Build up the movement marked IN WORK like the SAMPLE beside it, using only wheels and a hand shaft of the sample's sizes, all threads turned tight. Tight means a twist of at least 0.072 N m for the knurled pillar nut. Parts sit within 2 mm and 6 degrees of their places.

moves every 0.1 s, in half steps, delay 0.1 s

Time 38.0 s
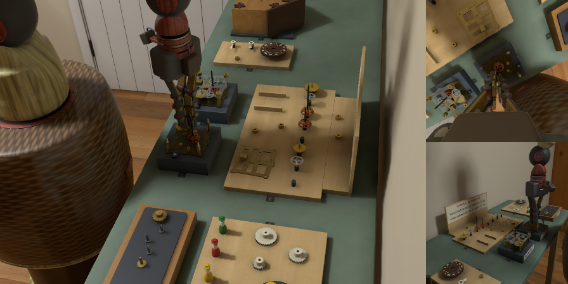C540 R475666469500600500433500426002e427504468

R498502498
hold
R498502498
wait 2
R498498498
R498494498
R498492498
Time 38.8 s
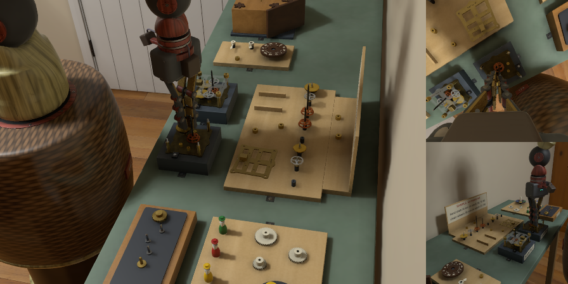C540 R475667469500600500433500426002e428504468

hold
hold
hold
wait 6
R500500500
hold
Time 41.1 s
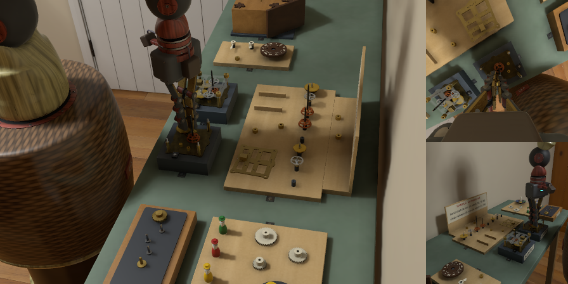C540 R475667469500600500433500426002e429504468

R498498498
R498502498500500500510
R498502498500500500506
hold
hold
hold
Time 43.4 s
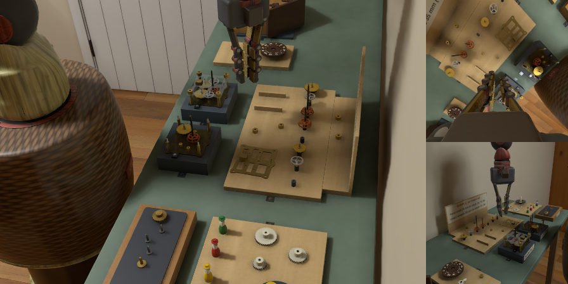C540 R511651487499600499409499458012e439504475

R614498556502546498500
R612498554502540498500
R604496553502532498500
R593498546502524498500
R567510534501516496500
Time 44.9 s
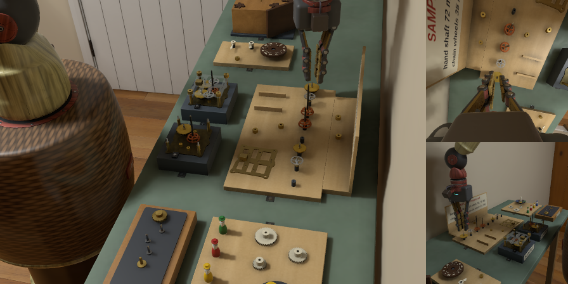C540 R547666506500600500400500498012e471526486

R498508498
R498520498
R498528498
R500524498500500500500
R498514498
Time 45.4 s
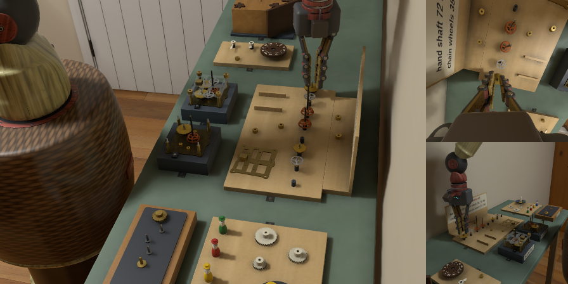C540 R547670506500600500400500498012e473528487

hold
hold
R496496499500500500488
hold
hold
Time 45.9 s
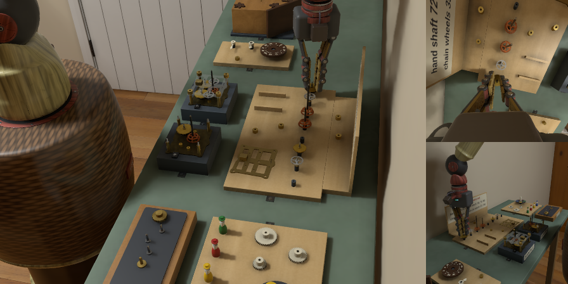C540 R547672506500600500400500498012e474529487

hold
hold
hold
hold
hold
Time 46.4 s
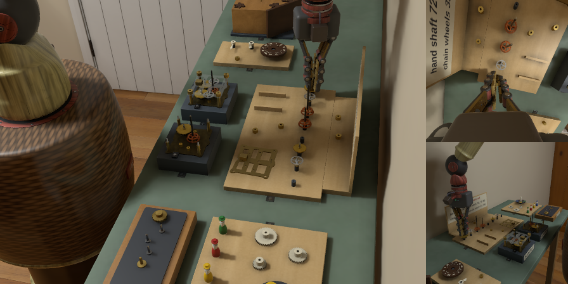C540 R547673506500600500400500498003e474529487

hold
hold
R498480498
R498460498
R500428498
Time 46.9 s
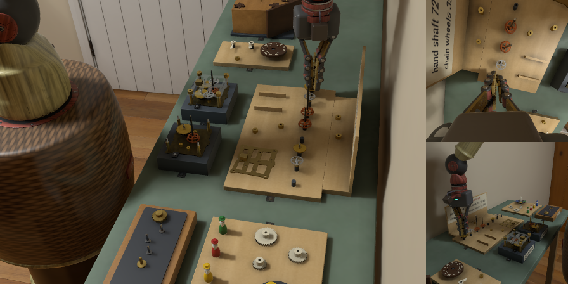C540 R547671506500600500400500498002e474529487

R498410498
R497402496
R489414493
R471442482500504500500
R447468469500510500500
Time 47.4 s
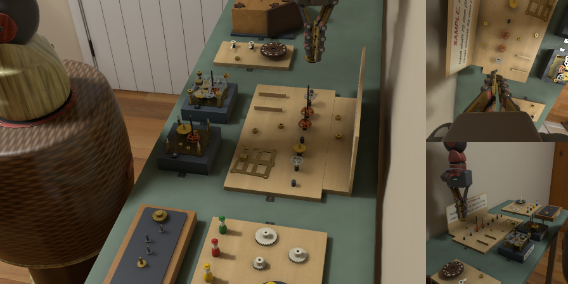C540 R546650505500600500400500498002e465518484

R417490450500516502500
R399492439500520502500
R386496430500526502500
R384496428498532500500
R384498428498538500500
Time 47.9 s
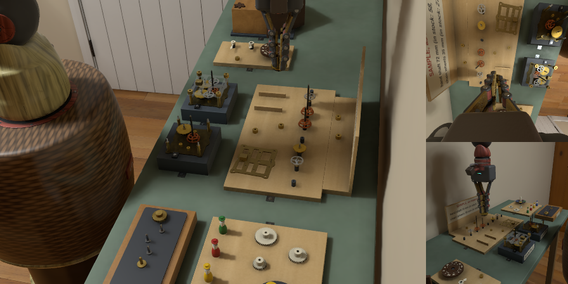C540 R523648491500600501401500515002e449508478

R386498430498540502500
R386498430500542502500
R386496428498540502500
R384496428498534502500
R386496430498530502500
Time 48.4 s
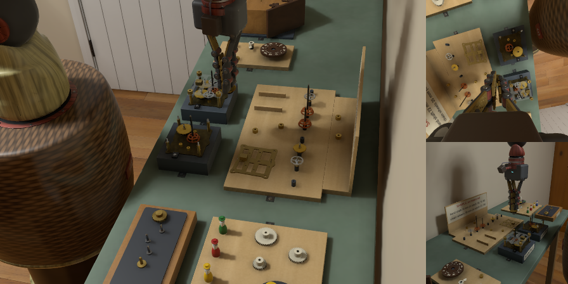C540 R494648474501600500412500548002e427500470

R395498435498524502500
R408502441498518502500
R434516458498510502500
R460534475498506502500e515504494
R484556488e554514493
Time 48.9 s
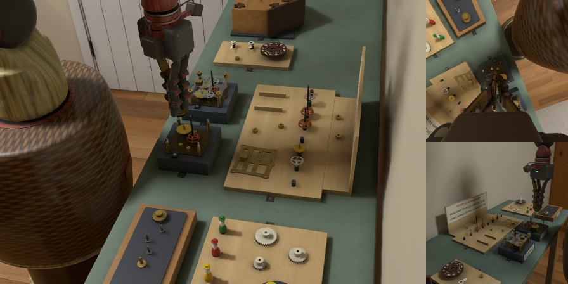C540 R472650460500600501421500562002e409497467

R495566495e571520491
R496560499
R498540500
R496520499
hold
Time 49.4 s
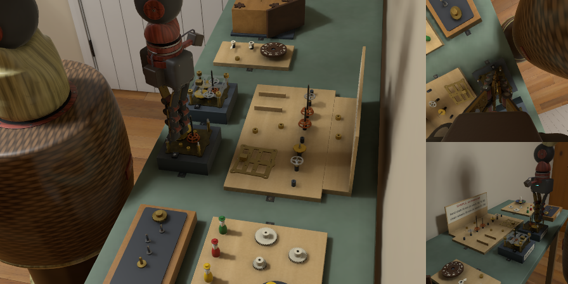C540 R471665459499600500422500562002e423502465

hold
hold
hold
hold
hold
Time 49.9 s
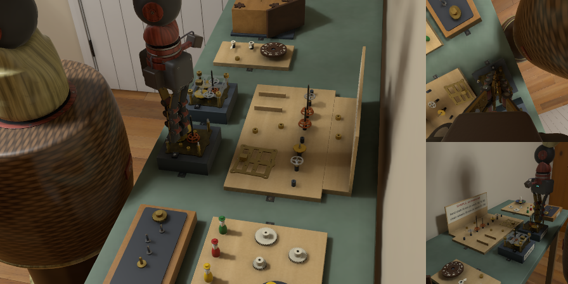C540 R471665459500600500422500562002e424502465

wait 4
R498502500
R498504500
R498506498
R500504498
R498502498
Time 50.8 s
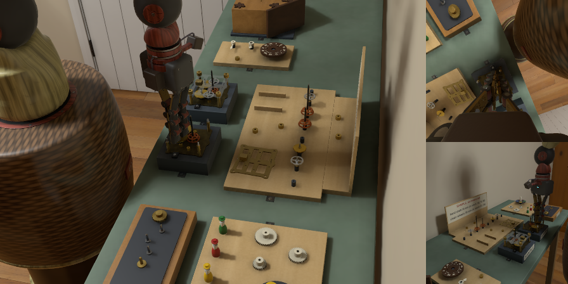C540 R471666459500600500421500562002e426503465

R498500498
R498502498
hold
R498500500
hold
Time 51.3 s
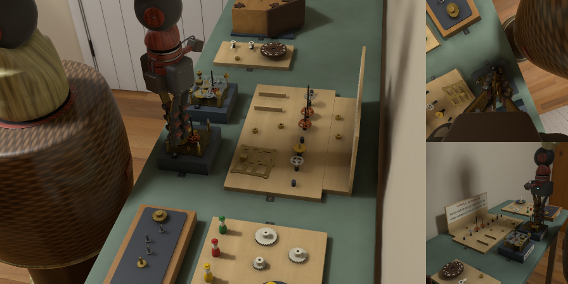C540 R471667459500600500422500562002e427504464

hold
R498500498
R498502498500500500510
R498502498500500500506
hold
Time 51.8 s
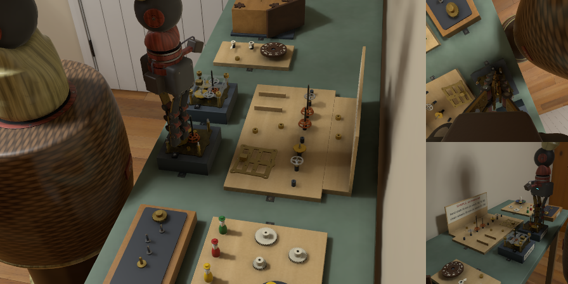C540 R471668459499600500422500562002e427504464

hold
hold
hold
hold
hold
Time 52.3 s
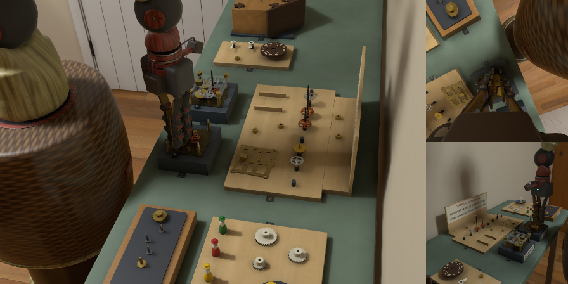C540 R471668459500600500421500562012e428504464

R498480498
R498460498
R498432500
R502418498
R517428494500498500500
R537454487500494500500
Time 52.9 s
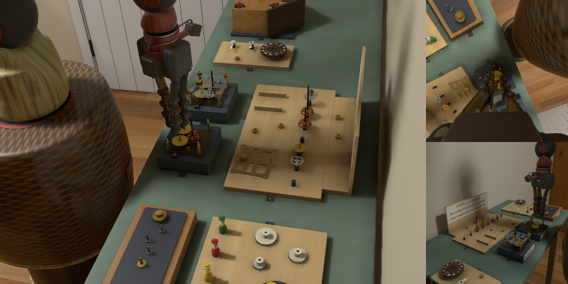C540 R471659459500600500421500562012e416499466

R574478478500488502500
R603492468500482502500
R620498462500476500500
R624498460500472498500
R626496459500468498500
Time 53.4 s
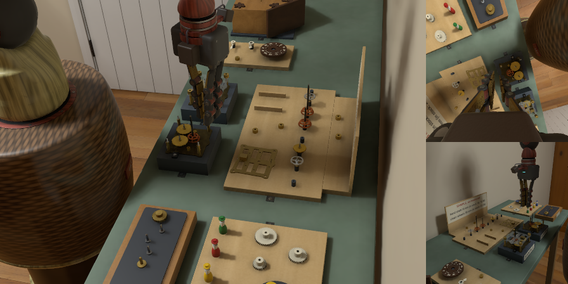C540 R491651454499600500415499552012e427500463

R624496462500468498500
R622496462500472498500
R612500465500478498500
R585510473500486498500
R554524483499492496500
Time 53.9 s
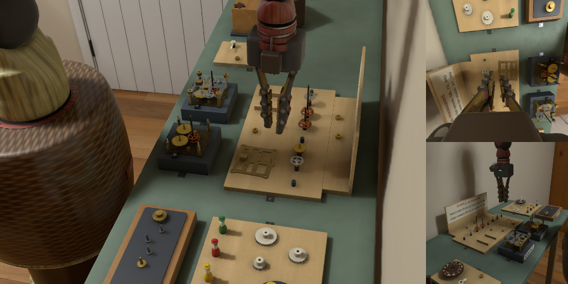C540 R520651445499600500405499531012e449508458

R521546493499496496500
R504562497
R496560501
R498544500
R498522500
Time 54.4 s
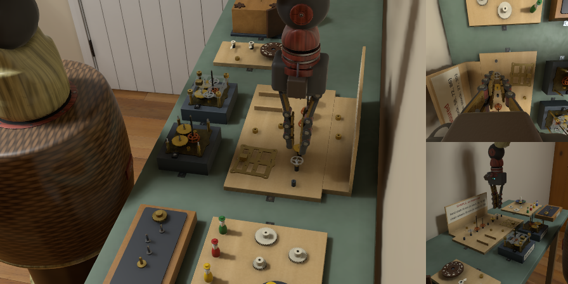C540 R530663442499600500403499526012e460516455

hold
hold
hold
hold
hold
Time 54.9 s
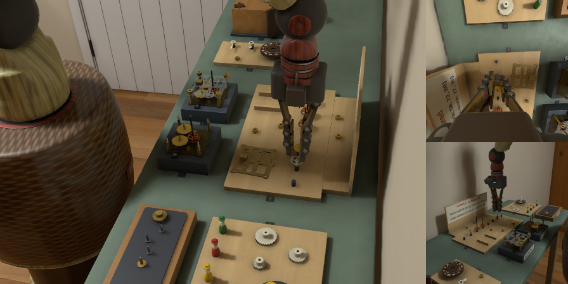C540 R530666442500600500403500526012e461518455

R498508500
R498518498
R498524498
R500522498
R498514500
hold
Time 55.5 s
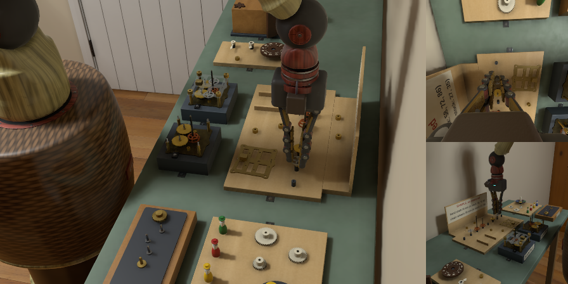C540 R530671442500600500403500526012e464520455

hold
R498496500500500500488
hold
hold
hold
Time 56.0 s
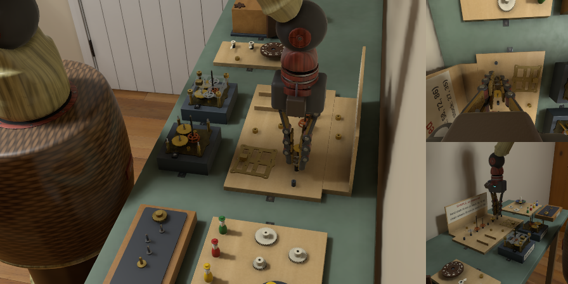C540 R530672442500600500403500526012e465521455

hold
hold
hold
hold
hold
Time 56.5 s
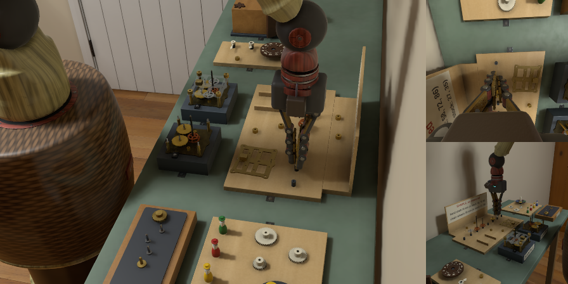C540 R530672442500600500403500526002e465521455

hold
R498482498
R498464498
R498434498
R496416501
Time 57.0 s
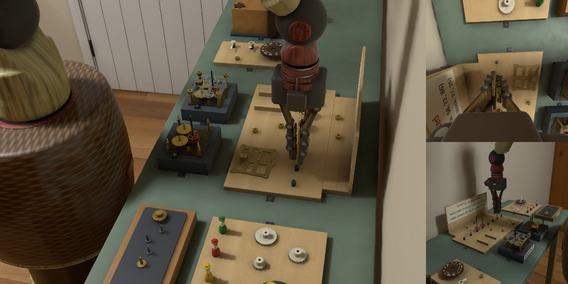C540 R530667442500600500403500526002e463519455

R498406500
R492414501
R476438505
R453464512
R422486520
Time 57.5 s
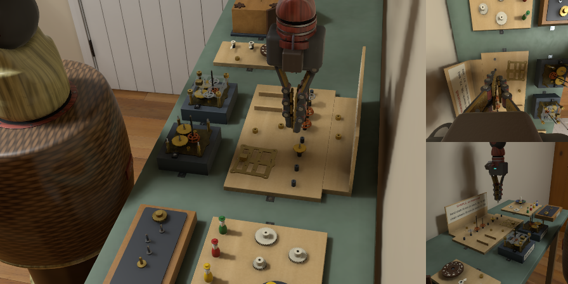C540 R527648443500600500403500526002e451509457

R396492526
R379498528
R375496530
R375498530
R379498530
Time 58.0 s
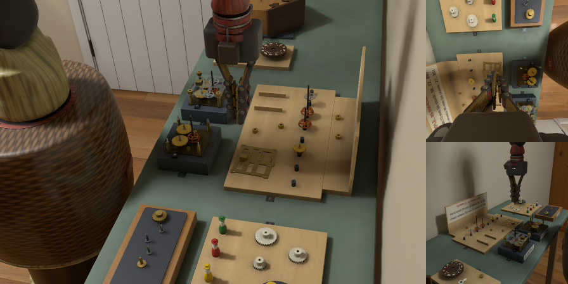C540 R500647450501600499403501526002e432501462

R391500526
R406502522
R435518515
R463538507
R486558502
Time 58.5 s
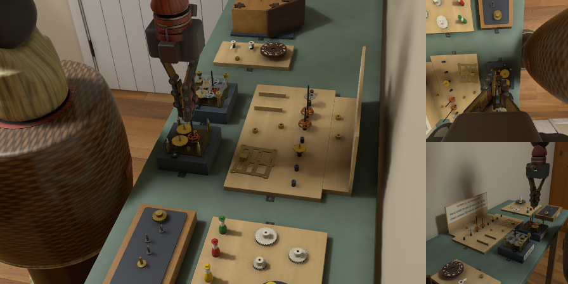C540 R477650455500600499403501526002e414498465

R496566499
R498556498
R496540499
R496518499
hold
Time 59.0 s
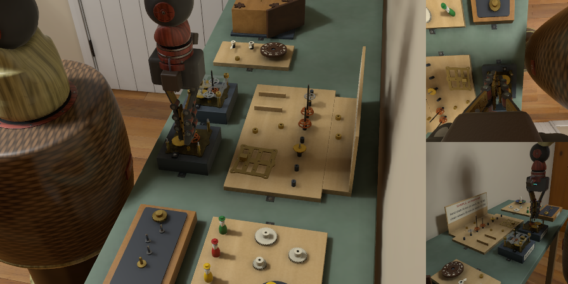C540 R476663455499600500403499526002e426503463

hold
hold
hold
hold
hold
hold
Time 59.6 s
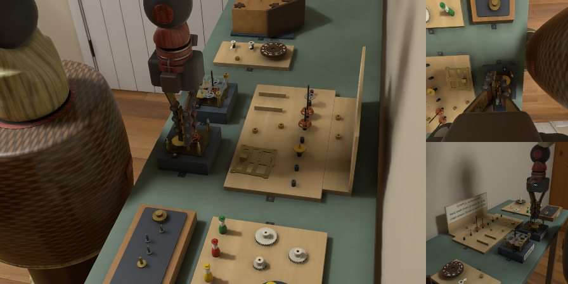C540 R476664455500600500403500526002e427503463

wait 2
R498502500
R498506500
hold
R496500501
R496498501
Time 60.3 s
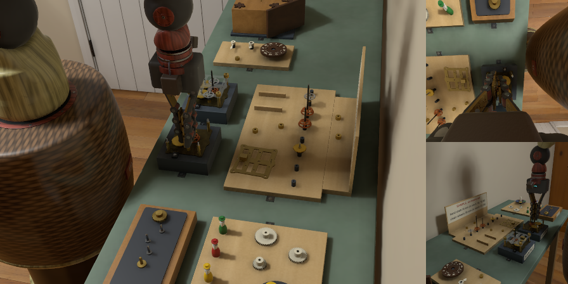C540 R476665456500600500403500526002e428504463

R496500499
R498500498
R500502498
R500502498
R498502498
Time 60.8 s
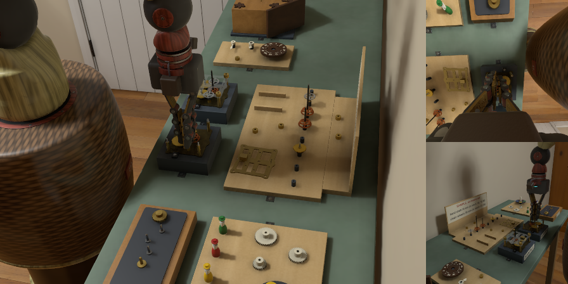C540 R476666456500600500403500526002e428504463

hold
hold
hold
R498500500
R498502500500500500510
R498500498500500500506
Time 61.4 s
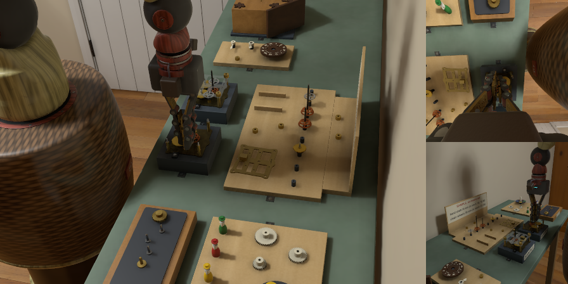C540 R476667456500600500403500526002e429504463

R498498498
hold
hold
hold
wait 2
R498484498
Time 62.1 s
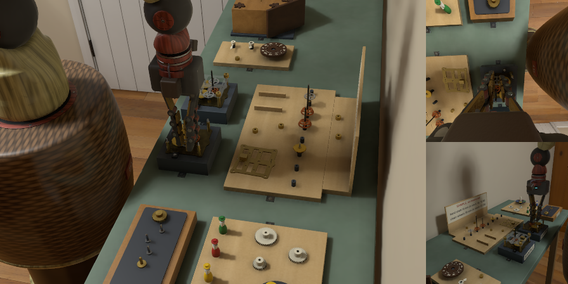C540 R475667456500600500403500526012e429505463

R498466498
R500438498
R500424500
R511430507500496500500
R526450515500492500500
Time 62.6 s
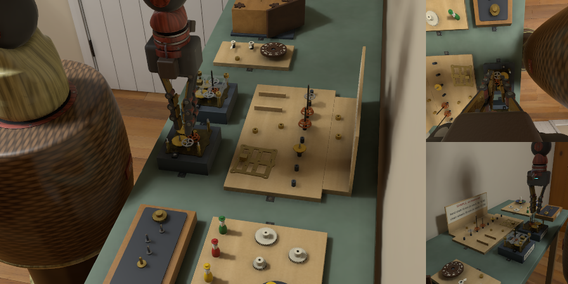C540 R476655456500600500403501526012e419500464

R554474529500488502500
R580490544502482502500
R598500554502476502500
R605498559502468500500
R607496563502462498500
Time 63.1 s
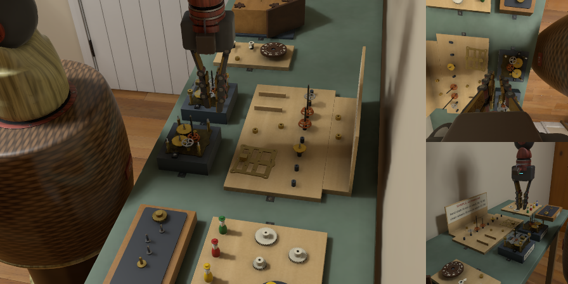C540 R491651464499600500401499513012e426500467

R607496563502456498500
R607498563502454498500
R609498560502454498500
R611496560502458498500
R609496560502464498500
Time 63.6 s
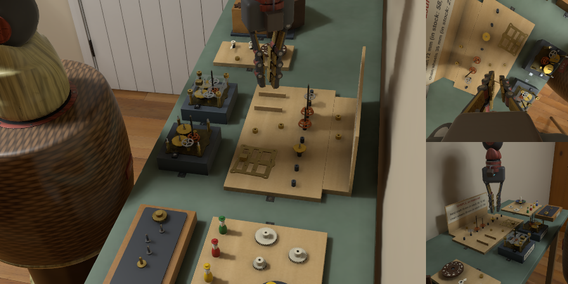C540 R522651482499600499404499473012e446507473

R602496557502470498500
R587500549502478498500
R563512534502486498500
R537530519502492498500
R515550506502496498500
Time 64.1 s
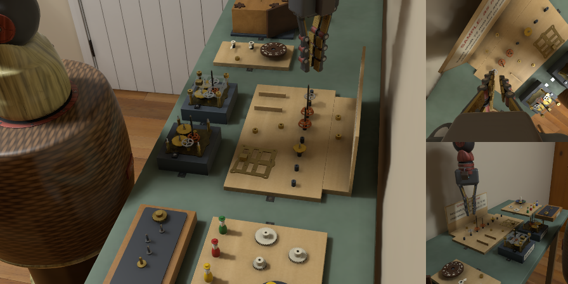C540 R544653495499600499411499454012e463516479

R502560500502498498500
R496556499
R498540498
R498520498
hold
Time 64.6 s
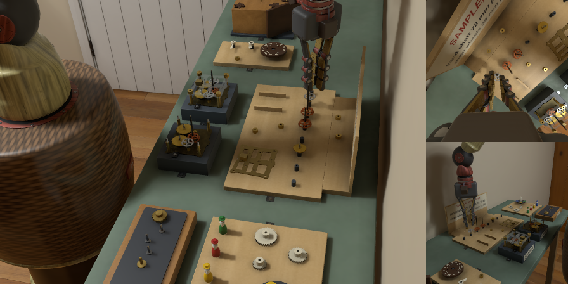C540 R545666495499600500412499452012e470524481

hold
hold
hold
R498506498
R498518498
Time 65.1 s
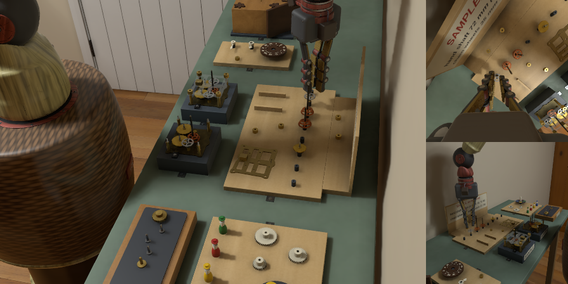C540 R545666495500600500412500452012e470524481

R498524498
R498522498
R498512498
hold
R498496498
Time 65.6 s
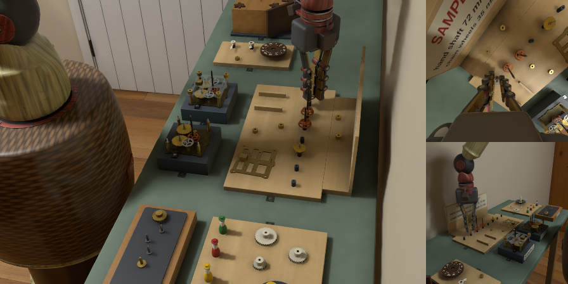C540 R545672495500600500412500452012e473527481

R496496499500500500488
hold
hold
hold
hold
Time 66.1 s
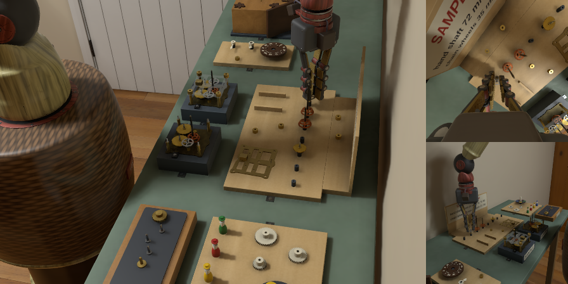C540 R545672495500600500412500452009e473527481

hold
hold
hold
hold
hold
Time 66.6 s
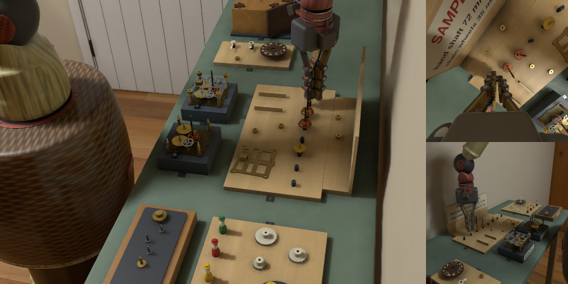C540 R545672495500600500412500452002e473527481

hold
hold
R500482498
R500464498
R500434498
R496414499
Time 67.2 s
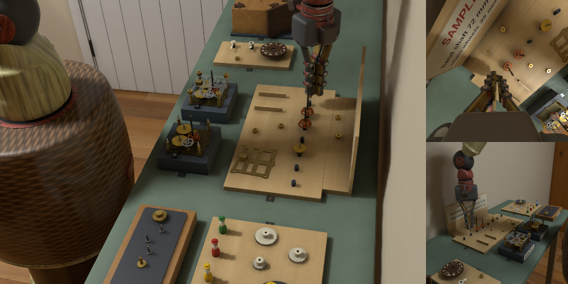C540 R545668495500600500412500452002e471525481

R498402498
R492412497
R474440489
R453466480
R423484468
